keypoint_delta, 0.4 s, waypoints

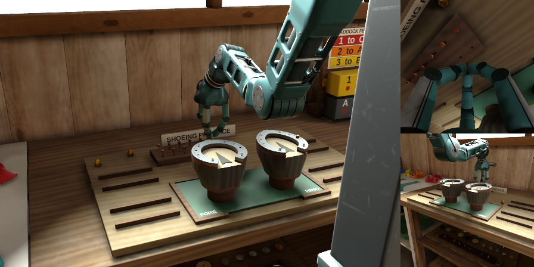R 33 448 1099, 0 100 1, 64 1 -77, 3, tips 0 -9 152, 8 5 152, -9 5 152. Base. Camera 1417, 0 38 92, 100 0 0

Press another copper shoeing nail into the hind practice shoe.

R624417425503500496497500503t500512493i484491489m516491489 B500500500
